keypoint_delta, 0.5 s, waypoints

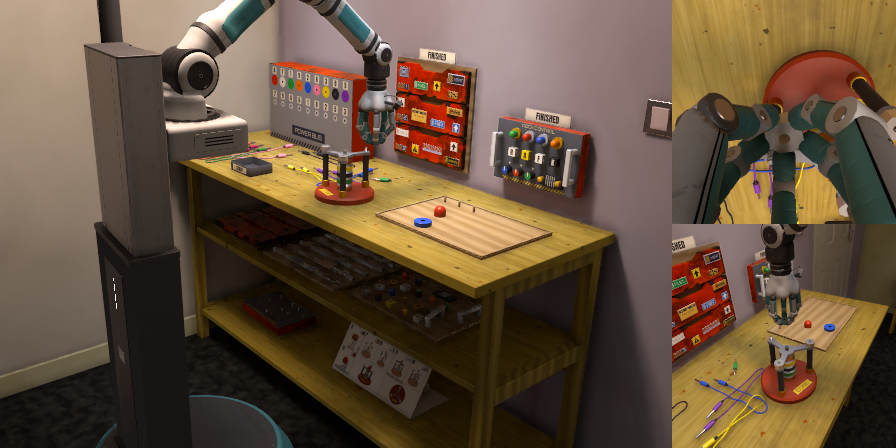R 123 511 2128, 0 100 0, -95 0 31, 22, tips 0 -19 146, 18 -6 147, 11 16 147, -11 15 147, -17 -6 146. Base. Camera 704, 0 35 94, 100 -1 0

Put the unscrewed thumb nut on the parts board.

R547512391464499487534499514t500512494i485506491m493484491r508486492l514506492 B500500500
